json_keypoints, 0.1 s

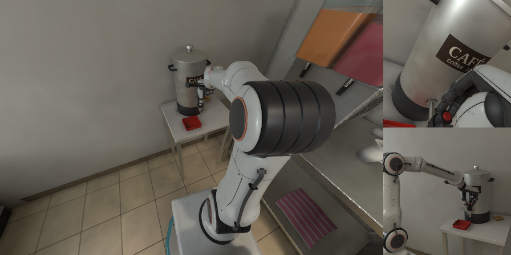R 659 -113 193, 13 2 -99, 96 -25 12, 20, tips 22 45 176, 34 86 179, 9 88 178, -14 61 80, -31 59 72. Base. Camera 17 134 692, 64 -19 -74, -28 -96 0
{"arm": {"points": [643.2, -114.9, 311.9, 639.6, -107.5, 190.5, 678.1, -117.6, 195.3], "thumb": [21.7, 45.5, 176.2], "index": [34.2, 85.7, 178.8], "middle": [8.6, 88.1, 178.0], "ring": [-14.2, 60.8, 79.6], "little": [-31.1, 59.0, 72.3]}, "base": [0.0, 0.0, 0.000]}

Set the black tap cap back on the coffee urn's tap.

{"arm": {"points": [645.0, -114.2, 308.4, 646.4, -107.1, 187.9, 669.9, -117.2, 190.4], "thumb": [22.5, 59.5, 172.6], "index": [32.3, 75.7, 175.7], "middle": [8.1, 77.4, 174.2], "ring": [-14.4, 61.2, 79.3], "little": [-30.3, 58.6, 72.8]}}
